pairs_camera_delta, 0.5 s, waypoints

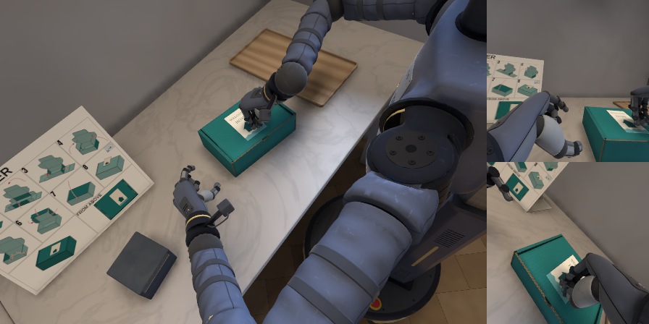R 36 -108 895, 14 53 84, -87 -34 35, 0, tips 14 42 122, 23 51 126, 3 52 126, -12 52 122, -28 54 109. L -102 40 802, 27 -38 89, 82 57 -1, 42, tips 15 -8 125, 15 -85 126, 6 -44 74, -10 -40 66, -22 -39 59. Base. Camera 811, -13 -53 -84

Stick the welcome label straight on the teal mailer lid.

R: position x=+60 y=-52 z=-62 grip=+63 thumb thumb_x=+1 thumb_y=-39 thumb_z=+2 index index_x=-1 index_y=+37 index_z=+0 middle middle_x=+1 middle_y=+33 middle_z=+0 ring ring_x=+0 ring_y=+36 ring_z=+0 little little_x=+0 little_y=+35 little_z=+0 | L: position x=+0 y=+0 z=+0 thumb thumb_x=-1 thumb_y=+1 thumb_z=+0 index index_x=+1 index_y=-1 index_z=+0 middle middle_x=+0 middle_y=+0 middle_z=+0 ring ring_x=+0 ring_y=+0 ring_z=+0 little little_x=+1 little_y=-1 little_z=+0 | base forward=+0 left=+0 turn_left=+0.0
